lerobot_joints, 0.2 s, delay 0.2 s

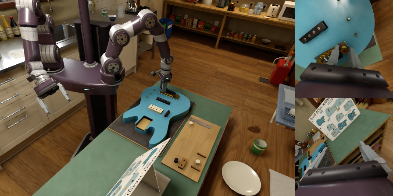R joints -18 -10 45 124 -50 -45 -136, 377 43 1090, 48 72 -49, 64 -68 -37, 94. L joints 122 19 32 104 1 26 -5, -115 480 939, 2 -1 -100, -88 -47 -1, 31. Torso joints 747. Base. Camera 965 549 1684, -78 -12 -61, -20 98 6
{"right_j1.pos": -18.3, "right_j2.pos": -10.4, "right_j3.pos": 44.6, "right_j4.pos": 124.2, "right_j5.pos": -49.7, "right_j6.pos": -44.8, "right_j7.pos": -135.8, "right_grip.pos": 100, "left_j1.pos": 121.5, "left_j2.pos": 18.7, "left_j3.pos": 32.1, "left_j4.pos": 104.2, "left_j5.pos": 1.4, "left_j6.pos": 25.7, "left_j7.pos": -4.5, "left_grip.pos": 33, "t1.pos": 746.6, "forward.pos": 0.0, "left.pos": 0.0, "turn_left.pos": 0.0}

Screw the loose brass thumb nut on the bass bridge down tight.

{"right_j1.pos": -18.3, "right_j2.pos": -10.5, "right_j3.pos": 44.6, "right_j4.pos": 124.2, "right_j5.pos": -49.7, "right_j6.pos": -44.8, "right_j7.pos": -135.9, "right_grip.pos": 100, "left_j1.pos": 121.6, "left_j2.pos": 18.7, "left_j3.pos": 32.4, "left_j4.pos": 104.6, "left_j5.pos": 1.5, "left_j6.pos": 24.3, "left_j7.pos": 22.1, "left_grip.pos": 17, "t1.pos": 746.6, "forward.pos": -0.1, "left.pos": 0.1, "turn_left.pos": 0.0}
